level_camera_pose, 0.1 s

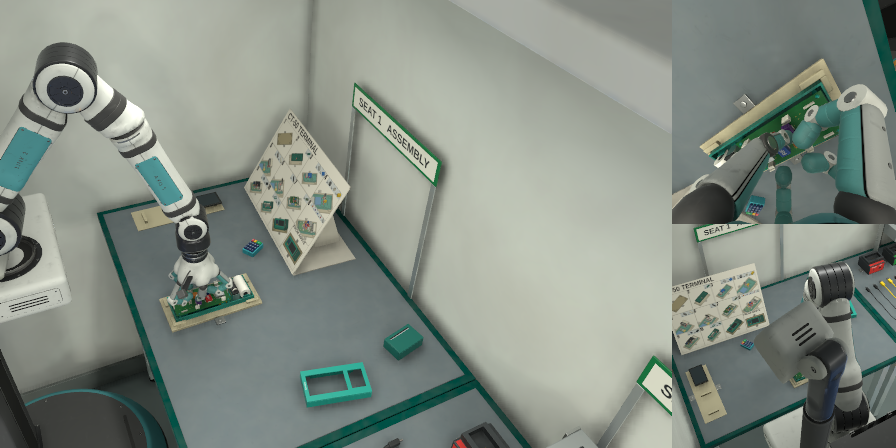R -257 1138 1045, 0 100 0, -47 0 88, 25, tips 0 7 142, 26 -8 109, 16 22 109, -16 22 109, -26 -8 108. Base. Camera 1182, 5 64 77, 100 -7 0
R436784511500600500453500588025t500500500i500500500m500500500r500500500l500500500 B500500500

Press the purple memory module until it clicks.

R435789512500600500453500588012t500492505
